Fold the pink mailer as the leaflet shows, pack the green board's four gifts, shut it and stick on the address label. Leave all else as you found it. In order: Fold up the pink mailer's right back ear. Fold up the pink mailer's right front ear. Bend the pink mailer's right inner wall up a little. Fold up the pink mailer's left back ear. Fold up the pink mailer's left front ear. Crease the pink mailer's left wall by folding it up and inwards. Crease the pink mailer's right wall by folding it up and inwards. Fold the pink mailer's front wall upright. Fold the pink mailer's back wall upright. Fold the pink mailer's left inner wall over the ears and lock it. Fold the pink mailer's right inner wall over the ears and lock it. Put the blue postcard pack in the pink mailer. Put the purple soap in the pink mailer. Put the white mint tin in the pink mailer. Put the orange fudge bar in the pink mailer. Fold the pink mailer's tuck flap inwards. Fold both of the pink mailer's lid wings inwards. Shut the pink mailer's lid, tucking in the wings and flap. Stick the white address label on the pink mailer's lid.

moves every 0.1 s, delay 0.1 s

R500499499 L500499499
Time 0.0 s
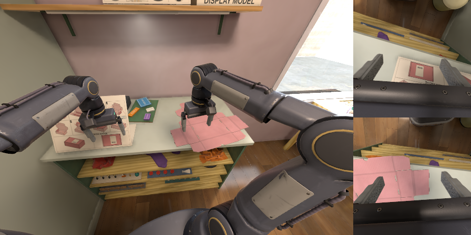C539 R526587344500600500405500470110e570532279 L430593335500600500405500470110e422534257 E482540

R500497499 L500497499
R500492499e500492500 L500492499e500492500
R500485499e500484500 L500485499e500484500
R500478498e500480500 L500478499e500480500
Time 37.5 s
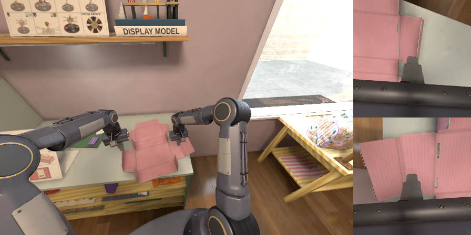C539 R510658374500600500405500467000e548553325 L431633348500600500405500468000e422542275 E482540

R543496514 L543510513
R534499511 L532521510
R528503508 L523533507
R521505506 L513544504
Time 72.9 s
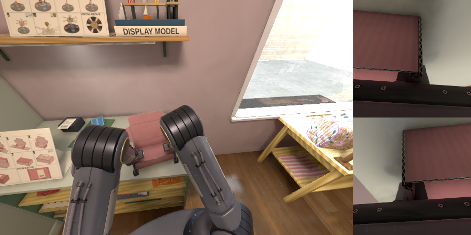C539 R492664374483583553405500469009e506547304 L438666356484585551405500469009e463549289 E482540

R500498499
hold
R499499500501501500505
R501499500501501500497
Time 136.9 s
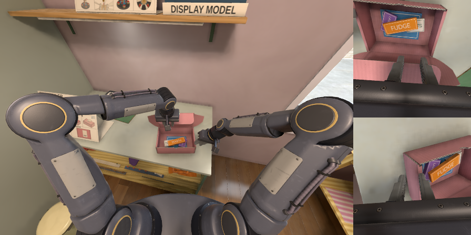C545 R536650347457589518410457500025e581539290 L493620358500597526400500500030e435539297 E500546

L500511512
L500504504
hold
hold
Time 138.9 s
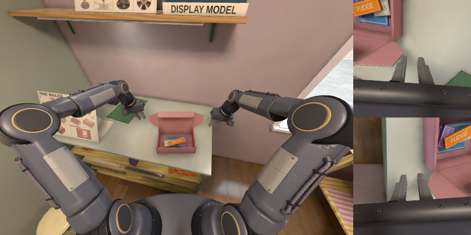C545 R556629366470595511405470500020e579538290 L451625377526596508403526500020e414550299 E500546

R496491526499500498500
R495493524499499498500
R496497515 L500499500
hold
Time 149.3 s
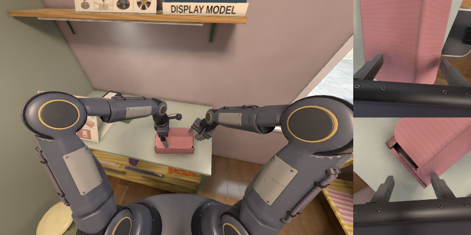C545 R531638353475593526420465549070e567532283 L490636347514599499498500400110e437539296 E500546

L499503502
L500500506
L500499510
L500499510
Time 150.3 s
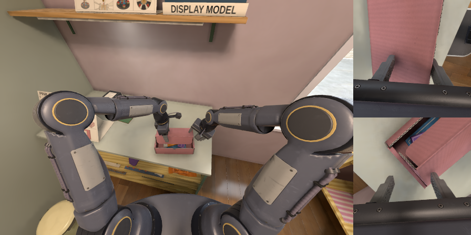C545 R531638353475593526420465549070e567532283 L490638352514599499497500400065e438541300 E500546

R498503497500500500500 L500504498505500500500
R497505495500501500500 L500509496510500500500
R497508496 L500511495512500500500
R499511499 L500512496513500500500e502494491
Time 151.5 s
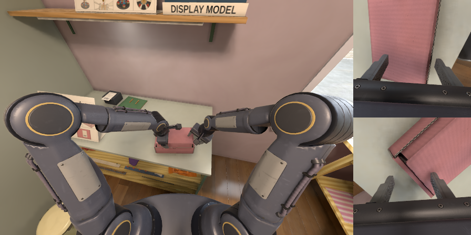C545 R530647352475593526421465550070e566534288 L490640348514595527498527404089e439535290 E500546

R500512499 L480476496514500500500
R500512499 L476480499517500500500
R500510500 L473485501518500500500
R500507500 L475490501517500500500
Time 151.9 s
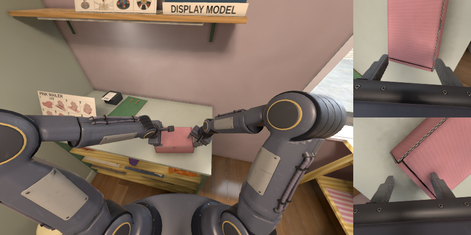C545 R530652352475593526421465550070e565536292 L481630348515587547498548412089e434530275 E500546

L485494500510500500500
L495498499
hold
L500500499500500500500
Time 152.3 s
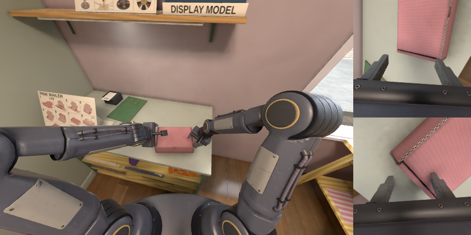C545 R530652352475593527421464550070e565536293 L475628348515580558498559419089e431529267 E500546

hold
R501500500500501499500 L500499499500501500460
R500486502500501500500 L499499497500509502460
R500470505501502501500 L497499495500517503460e484504496
R499465509503504504460 L496499493499520503460e480505496
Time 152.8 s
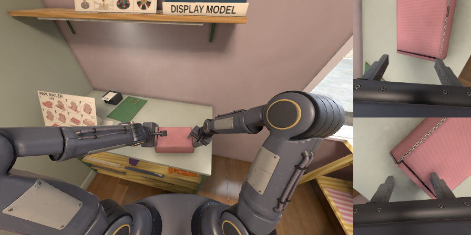C545 R530652352475593527421464550070e566535291 L475628348517580557496558419089e430529267 E500546

R498475518506507509460 L495499493499520503460e484505496
R498486526508508512460 L497499494500520503460e488504497
R498489533509510515500 L497500494500520504460e489504498
R497489537511512517460 L496500493500522504460
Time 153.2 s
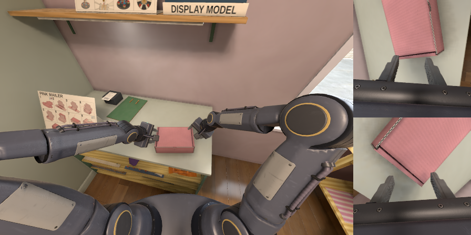C545 R530639361467587537431451554067e571534287 L473628345530582549467557425045e423531265 E500546

R498490541512514519467 L496499492499524504469
R499491541512514519500 L496499492499523504500
R500490542513514520500 L495500491499524504500
R500488544514515521500 L494500491499525504500
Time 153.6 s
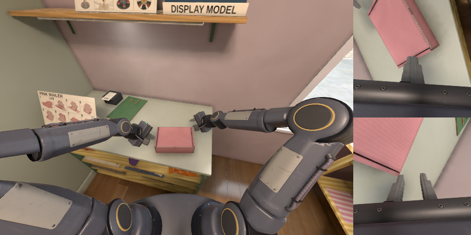C545 R529635378455569557459427555029e586544294 L472628342539585536440553440000e419533264 E500546

R501486548515516523500 L494499490499527504500
R501485550516517524500 L493500489499528504500
R502485551516518524500 L492500490499528505500
R502488536512513518500 L491500490500528505500
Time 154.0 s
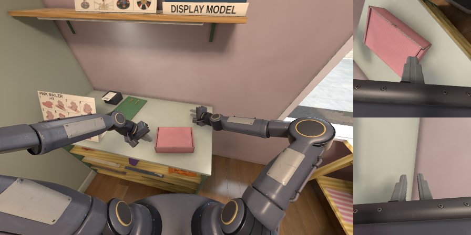C545 R529630399454538580498409542020e609574305 L469628338545587517419548468000e416535267 E500546

R502494515506506509500 L491500489499528505500
R499497501 L493499491499520503500
L497499496500509501500
hold
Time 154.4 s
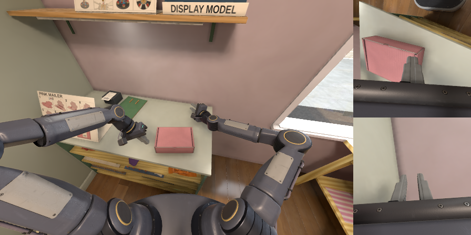C545 R530627408459523588517407532020e613592310 L465628334543590500410543501000e413537271 E500546

hold
hold
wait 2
R499499498
hold
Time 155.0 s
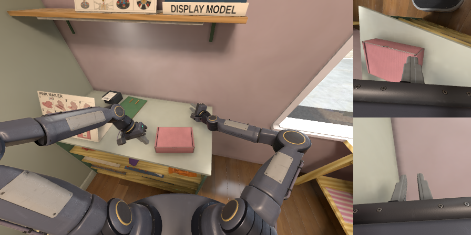C545 R530628409459522588517407532020e613593310 L465628334543590499410543503000e413537271 E500546

hold
hold
B501503501
B503510503
B505519506
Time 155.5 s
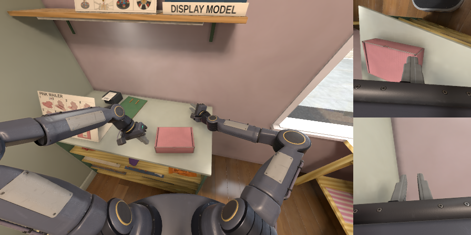C545 R529627408459522588517407532020e612593310 L465628334543591499410543503000e413537272 E500546

B508529510
B511538513
B513545515
B515553518
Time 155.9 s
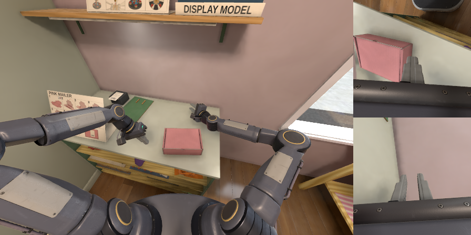C545 R529627408459522588517407532020e612593310 L465628334543591499410543502000e413537272 E500546

B516558520
R498499499 B517560521
B517564521
B518565522
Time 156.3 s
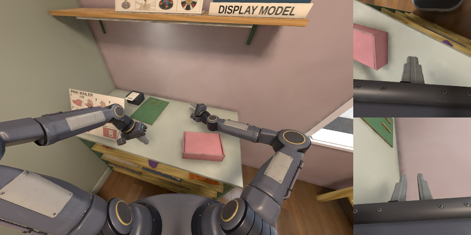C545 R529628408459522588517407532020e613593310 L465628334543590499410543503000e413537271 E500546

B517563521
B517562521
B516557519
B515553518
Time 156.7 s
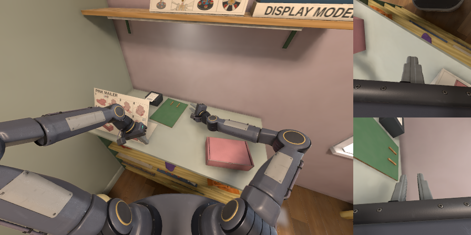C545 R530628408459523588517407532020e613593310 L466628334543590499410543503000e414537271 E500546

B513547516
B511539514
B509531511
B506522507
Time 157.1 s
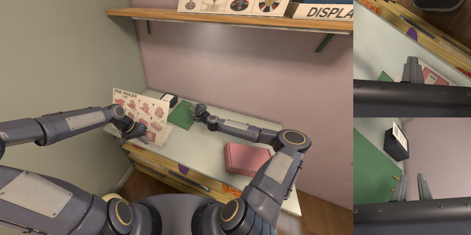C545 R530628408459523588517407532020e613593310 L466628334543590499410543503000e414537271 E500546

B503512504
hold
hold
hold
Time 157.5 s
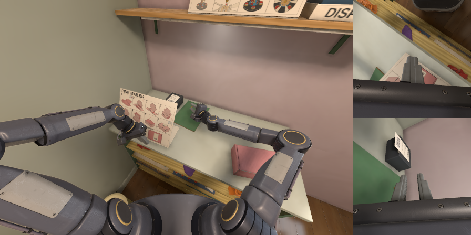C545 R530627408459522588517407532020e613593310 L466628334543590499410543503000e414537271 E500546

hold
hold
R485509515
R471519531
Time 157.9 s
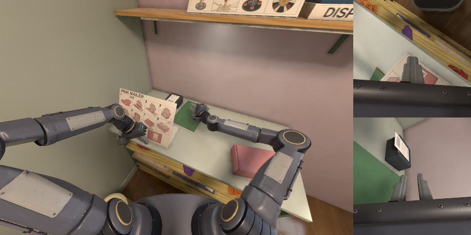C545 R529628408459522588517407532020e613593310 L465628334543590499410543503000e413537271 E500546

R464524536
R465523534
R466520530
R467517527
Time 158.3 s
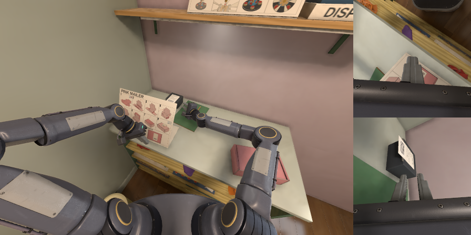C545 R516637423459522588517407532020e598603323 L465628334543590499410543503000e413537271 E500546

R467514523
R467512519
R469509515
R471507512
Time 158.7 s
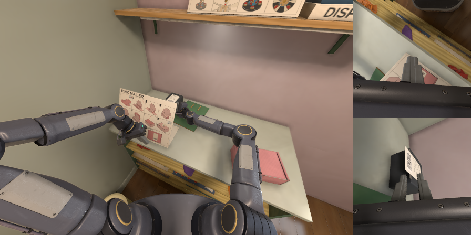C545 R501644434459522588517407532020e582610331 L465628334543590499410543503000e413537271 E500546

R482503506
R494500501
hold
hold
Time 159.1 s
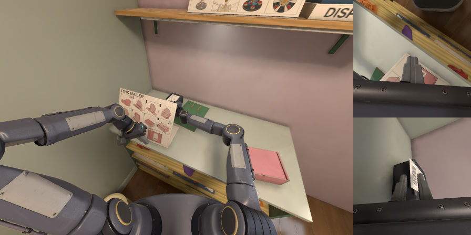C545 R493646438459522588517407532020e573612334 L465628334543590499410543503000e413537271 E500546

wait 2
R501499499
R502498499
hold
R501499499
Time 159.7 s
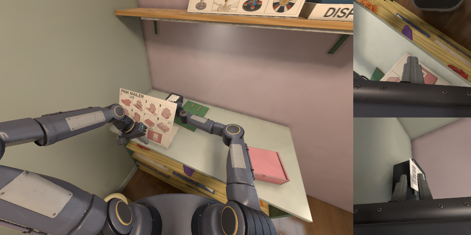C545 R493646438459522588517407532020e573612334 L465628334543590499410543503000e413537271 E500546

hold
hold
R495501508
R490503517
R489503518500499500500
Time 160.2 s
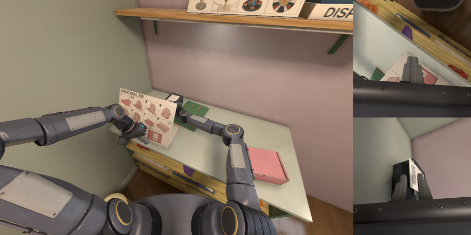C545 R493646440459522588517407532020e571613335 L465628334543590499410543503000e413537271 E500546

R492501515500499500480
R496499509
R498499503
hold
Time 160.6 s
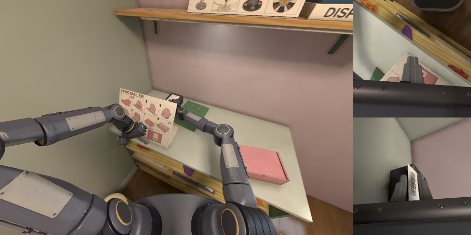C545 R489647447458523588517407532020e561614336 L465628334543590499410543503000e413537271 E500546

R501498499
hold
hold
hold
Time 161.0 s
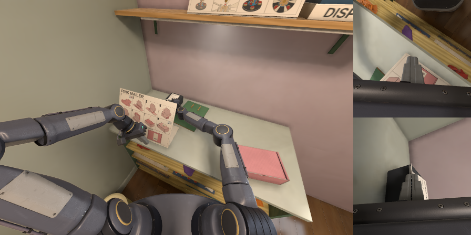C545 R489646447458521588517406531000e561615336 L465628334543590499410543503000e413537271 E500546

R500496498
R501487498
R506472497
R513463495
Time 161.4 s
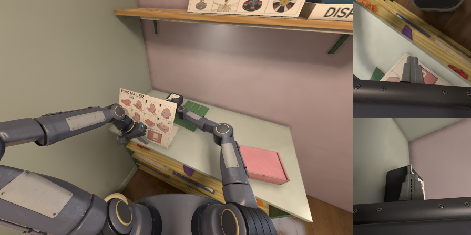C545 R489644447458522588517407531000e561612336 L465628334543590499410543502000e413537271 E500546

R523461490498500501500
R532464485496500502500
R540469478494500503500
R544475471493500504500
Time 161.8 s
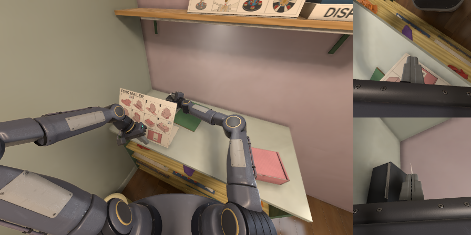C545 R498628443458524587518408534000e571594333 L465628334543590499410543503000e413537271 E500546

R544483463493500504500
R541488458494500503500
R540492455495499503500
R538494452495498503500
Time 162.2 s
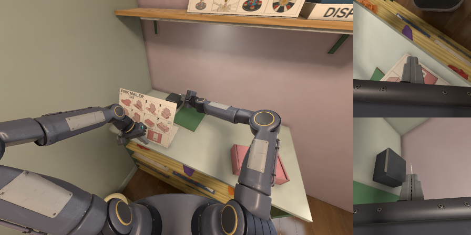C545 R517620428457530585523413543000e590578321 L465628334543590499410543503000e413537271 E500546

R533495449495496502500
R526495446495493502500
R519496443494489502500
R513497441494486502500
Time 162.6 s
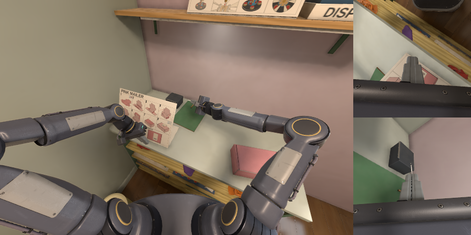C545 R531618406451535580524417551000e607569303 L465628334543590499410543503000e413537271 E500546

R505497438495483502500
R501498435495479502500
R499498433495478501500
R498498438496479501500
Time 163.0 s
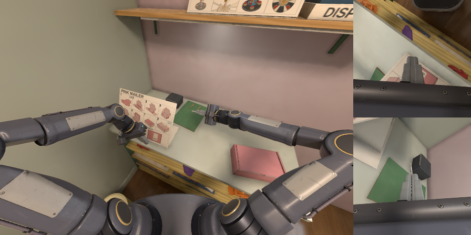C545 R535617380433540562512423562000e616563284 L465628334543590499410543503000e413537272 E500546

R498498460497486501500
R499498485
hold
hold
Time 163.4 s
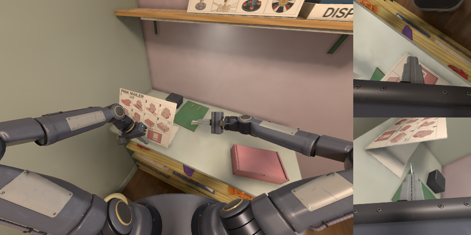C545 R534617363422542546500426567000e618560275 L465628334543590499410543503000e413537272 E500546

hold
hold
B499497499
B495490494
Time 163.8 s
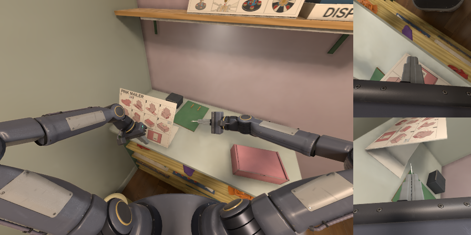C545 R534617363421542546500426567000e618560275 L465628334543590499410543503000e413537272 E500546

B489479488
B482468482
B478459478
B475453474
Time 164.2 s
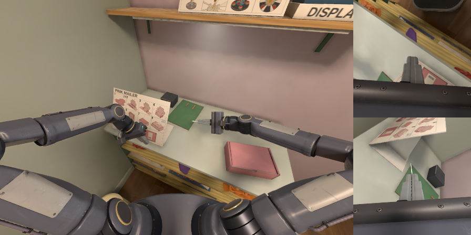C545 R535617362422542546500426567000e619560274 L466628334543590499410543503000e414537271 E500546

B472448471
B470446470
B469445469
B471448470
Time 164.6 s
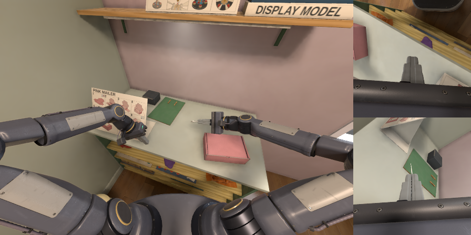C545 R534617362421542546500426567000e618560274 L465628334543590499410543503000e413537271 E500546

B475453473
B478458477
B482467482
B488478487
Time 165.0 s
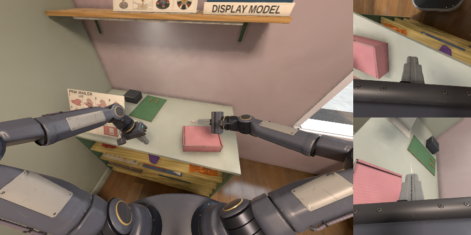C545 R534617363421541546500426567000e617560275 L465628335542591499409542503000e412537272 E500546

B494489493
hold
R498500500
hold
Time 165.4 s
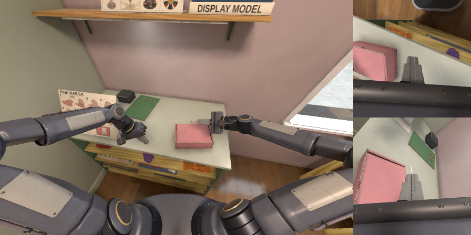C545 R534617363421541546500426567000e617560276 L465628335542591499410543502000e412537272 E500546

hold
hold
hold
hold
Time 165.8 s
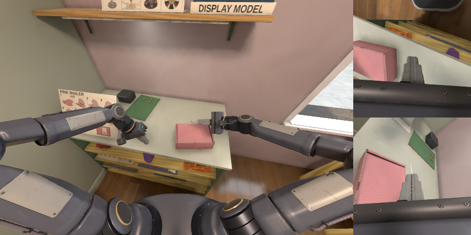C545 R534617363421541546500426567000e618560275 L465628334543590499410543503000e413537272 E500546

L517502514500500499500
L535504530500499497500
L543505536500499497500
L542505535500499497500
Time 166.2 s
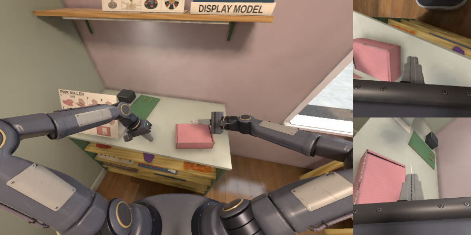C545 R534617363421542546500426567000e618560275 L473629341544590499410544502000e412541281 E500546

R500500498 L541505534501499497500
R501502499499500500500 L541504535501499496500
R502503499499499500500 L542504536501499496500
R501503500499499500500 L542505536500499497500
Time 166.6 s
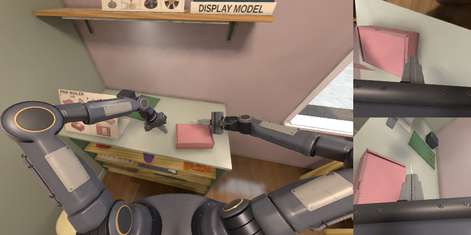C545 R535618363421542546500426568000e618560275 L491631356549587499413549501000e418549300 E500546

R500510502498500500500 L541505534500499497500
R499517502497500500500 L540505533501499497500
R500520501497500500500 L532505523501499498500
R500520499 L525506511
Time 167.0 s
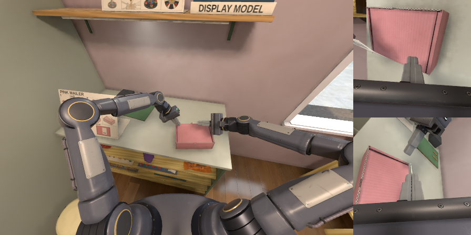C545 R535622363421543544500429570000e618562278 L510634372552585499415552500000e430559316 E500546

R499522493 L527506504
R499524487 L531508502e521511513
R500525485 L535512501e524514513
R500524485 L536516500
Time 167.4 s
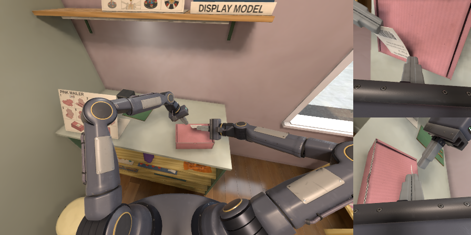C545 R535633361421544543500429571000e622569280 L523637375553585500415553500000e439563322 E500546

R499522488 L532517499
R499518491500500500514 L524516499
R499510495 L515515499
L506512499
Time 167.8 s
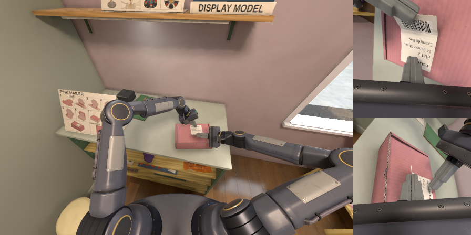C545 R535642356421543543500429571000e626578280 L536645376553585500415553500000e450569326 E500546

L501506499
R499498498
R499497492
R499496485
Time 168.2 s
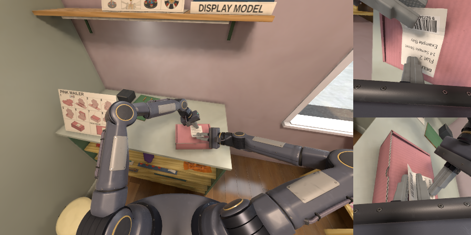C545 R535643356421544543500429571014e627578280 L539647376553585500415553500000e452570327 E500546

R500493479
R500491478
R499493485
hold
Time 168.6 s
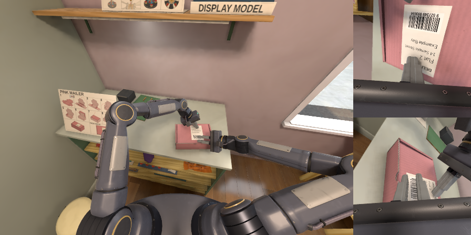C545 R535640348421544543500429571014e628575273 L539647376553585500415553500000e452570327 E500546

R499499499
hold
R502498498500500500540
R515492494501499499540 L499496496
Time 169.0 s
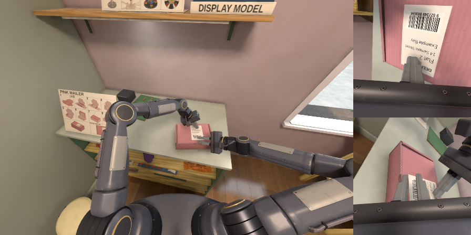C545 R535640347421544543500430571014e628575272 L539647376553585500415553500000e452570327 E500546

R529485489501498498540 L500490492
R535483489501497496540 L500490480
R534484494502495494540 L499496472
R533485500503492492540 L498506479
